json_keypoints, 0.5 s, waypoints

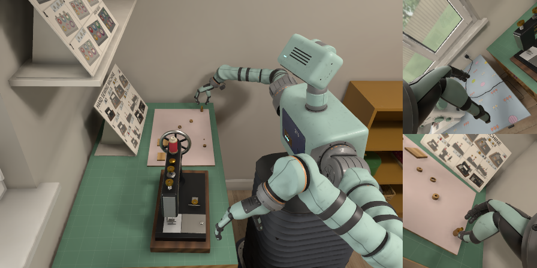R 299 -677 65, 8 10 -99, 96 -27 5, 29, tips 13 19 104, 20 60 105, 5 60 105. L 413 362 343, 0 0 -100, -100 0 0, 81, tips 13 10 103, 18 -89 104, 3 -90 105. Base. Camera 604 809 966, -16 -79 -59, -98 18 3
{"right": {"points": [289.8, -689.4, 184.3, 275.9, -670.4, 64.1, 322.8, -683.5, 66.5], "thumb": [12.8, 18.6, 104.4], "index": [20.1, 60.1, 105.2], "middle": [5.4, 59.9, 105.3]}, "left": {"points": [413.5, 361.8, 463.3, 362.7, 361.6, 343.5, 463.3, 361.8, 343.1], "thumb": [12.7, 10.3, 103.3], "index": [17.8, -89.0, 104.3], "middle": [3.4, -89.5, 105.2]}, "base": [0.0, 0.0, 0.000]}

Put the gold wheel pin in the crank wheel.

{"right": {"points": [289.9, -689.6, 161.6, 282.2, -672.2, 41.8, 316.6, -681.8, 43.5], "thumb": [12.9, 24.3, 104.4], "index": [20.1, 54.2, 105.3], "middle": [5.4, 53.9, 105.4]}, "left": {"points": [413.8, 361.5, 463.2, 363.0, 361.3, 343.4, 463.6, 361.5, 343.0]}, "base": [-0.1, 0.0, 0.000]}
